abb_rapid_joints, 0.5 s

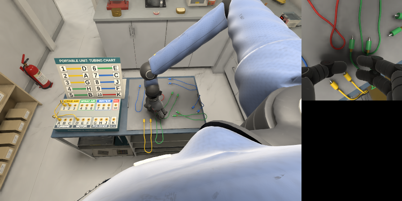R joints 83 41 -126 120 -61 -20 -44, 485 -242 44, -10 -6 -99, -86 -49 12, 17, tips 0 -21 158, 15 19 160, -15 19 160. Torso joints 919. Base. Head -25 58. Camera 119 -35 899, 47 -22 -85, -43 -90 0
MoveAbsJ [83.0,41.2,-126.1,120.4,-60.9,-19.6,-44.2], vmax, fine, tool0;
g_MoveTo 17.2;
Set_thumb [0.0,-20.7,158.4];
Set_index [15.2,18.8,159.9];
Set_middle [-15.2,19.2,160.2];
Set_torso [919.0];
Set_base [0.0,0.0,0.0];
Set_head [-25.3,58.3];

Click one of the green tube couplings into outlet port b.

MoveAbsJ [78.0,44.3,-122.9,117.7,-59.2,-23.4,-47.4], vmax, fine, tool0;
g_MoveTo 17.1;
Set_thumb [0.0,-20.8,158.8];
Set_index [15.2,19.2,160.3];
Set_middle [-15.2,18.5,160.3];
Set_head [-25.2,58.2];
